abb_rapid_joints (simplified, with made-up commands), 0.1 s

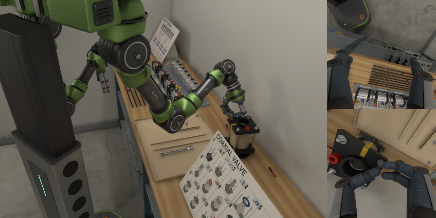R joints 11 24 92 -41 -103 -111, 586 -392 1037, 4 0 -100, 7 100 0, 3, tips 0 -10 129, 12 12 131, -12 7 129. L joints 7 -6 131 -34 -99 -135, 414 320 1041, 0 0 -100, 42 91 0, 126, tips 0 75 145, 12 -74 147, -12 -74 147. Torso joints 735. Base. Camera -461 -785 1780, 66 51 -55, 61 -79 1
T_ROB_R: MoveAbsJ [11.3,23.6,92.0,-40.7,-103.3,-110.6], v10, fine, tool0;
T_ROB_R: g_MoveTo 2.5;
T_ROB_R: Set_thumb [0.0,-10.4,129.5];
T_ROB_R: Set_index [11.5,11.7,131.3];
T_ROB_R: Set_middle [-11.5,6.9,129.2];
T_ROB_L: MoveAbsJ [6.7,-5.7,130.5,-33.6,-99.1,-134.9], v10, fine, tool0;
T_ROB_L: g_MoveTo 126.1;
T_ROB_L: Set_thumb [0.0,75.2,145.4];
T_ROB_L: Set_index [11.5,-74.1,146.5];
T_ROB_L: Set_middle [-11.5,-74.1,146.5];
Set_torso [734.8];
Set_base [0.0,0.0,0.0];

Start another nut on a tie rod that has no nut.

T_ROB_R: MoveAbsJ [10.2,23.3,94.4,-42.5,-105.9,-105.1], v100, fine, tool0;
T_ROB_R: g_MoveTo 14.7;
T_ROB_R: Set_thumb [0.0,-18.4,129.5];
T_ROB_R: Set_index [11.5,18.7,131.3];
T_ROB_R: Set_middle [-11.5,15.9,130.2];
